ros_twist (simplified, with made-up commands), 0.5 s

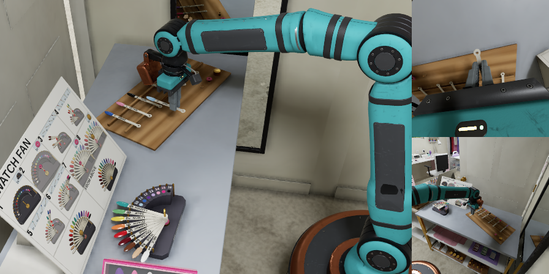R 624 -392 859, 0 0 -100, 60 80 0, 8. Camera 697 738 1729, -11 -74 -66, -99 12 3

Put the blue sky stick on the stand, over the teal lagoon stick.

twist: {linear: {x: 0.056, y: 0.265, z: -0.001}, angular: {x: -0.01, y: 0.01, z: 0.02}}
gripper: {position: 0.000}
